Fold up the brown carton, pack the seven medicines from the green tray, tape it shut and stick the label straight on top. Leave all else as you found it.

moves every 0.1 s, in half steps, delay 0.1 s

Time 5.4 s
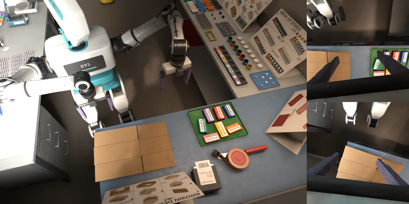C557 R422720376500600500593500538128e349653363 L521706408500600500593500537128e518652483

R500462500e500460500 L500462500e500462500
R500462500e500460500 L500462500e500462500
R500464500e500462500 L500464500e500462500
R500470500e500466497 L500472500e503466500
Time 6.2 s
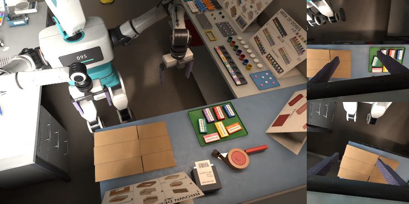C557 R422709376500600500593500538128e349639362 L521695408500600500593500537128e518638483

hold
hold
B500500502
B500500508
B500500516
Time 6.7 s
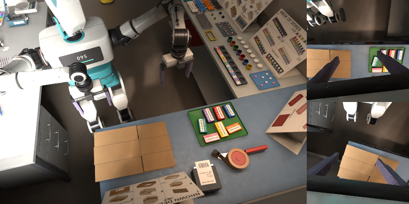C557 R423709376500600500593500538128e349639362 L522695409500600500593500538128e518638483

B500500524
R501500502 L501500502 B500500532
L501500502 B500500539
B500500546
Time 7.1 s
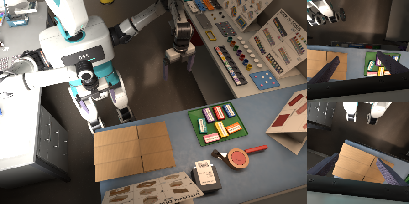C557 R430709379500600500589500545128e356639360 L526695420500600500589500545128e516638492

L501500502 B500500553
B500500559
R501500502 B500500564
B500500569
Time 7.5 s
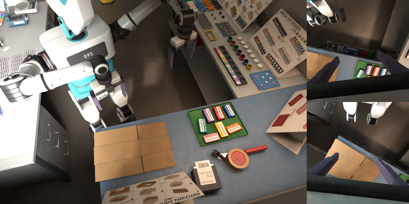C557 R443709387500600500580500560128e373639355 L531695443500600500581500559128e510638511

L500500503 B500500573
B500500576
B500500579
B500500581
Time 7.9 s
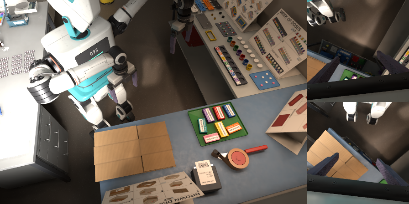C557 R459709401500600500565501576128e397639354 L532695475500600500565500576128e497638537

B500500582
B500500582
B500500582
B500500581
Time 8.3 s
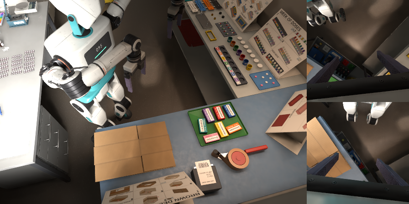C557 R473709420500600499544501590128e424639359 L525695510500600500544500590128e475638561

B500500579
B500500576
B500500572
B500500568
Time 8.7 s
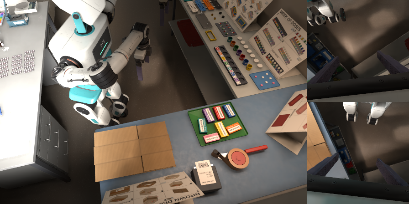C557 R481709440500600499521501598128e448639370 L510695541500600500522500598128e450638578

B500500563
B500500558
B500500552
L500500497 B500500545
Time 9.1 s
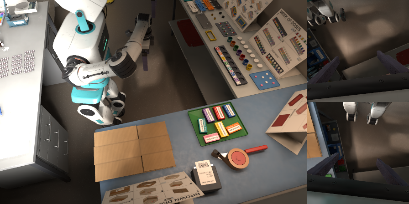C557 R484709458500600499503501600128e465639383 L493695562500600500503500600128e426638588

B500500538
R502500499 B500500531
L502498499 B500500523
B500500515
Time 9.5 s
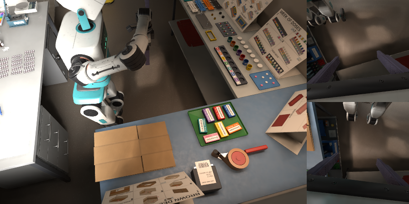C557 R484709468500600499492501600128e475639393 L482695572500600500492500600128e411638591

R500500497 L502500499 B500500507
B503500502
B512500500
B523500500
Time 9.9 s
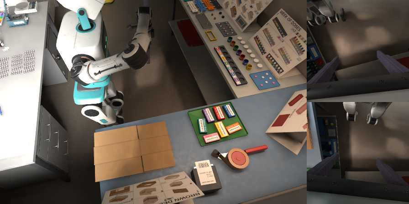C557 R484708469500600500490500599128e477639395 L481694574500600500490500600128e408638591

B533500500
B542500500
B551500500
B557500500
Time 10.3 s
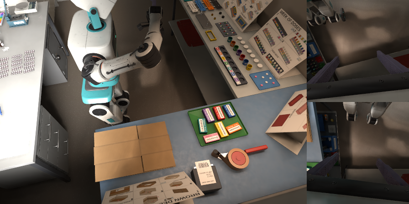C557 R500709471500600500490500599128e490639396 L496694575500600500490500600128e421638592

B562500500
B565500500
B567500500
B566500500
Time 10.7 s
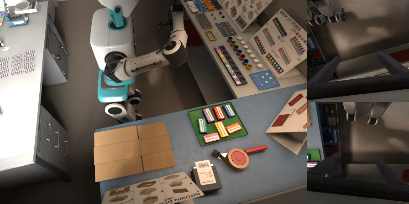C557 R528709474500600500490500599128e517639399 L524695578500600500490500600128e448638595

B564500500
B560500501
B555500501
B548500500
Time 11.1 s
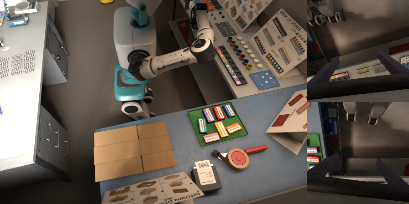C557 R555709477500600500490500599128e545639402 L552695581500600500490500599128e476638598

B540500500
B530500500
B520500500
B509500500
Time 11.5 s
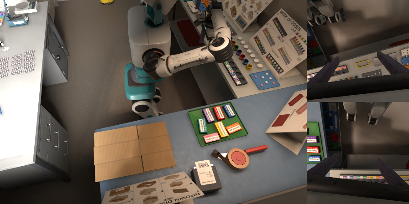C557 R572709478500600500490500599128e563639403 L568695582500600500490500599128e494638600

B502500498
B499500492
B500500485
B500500479
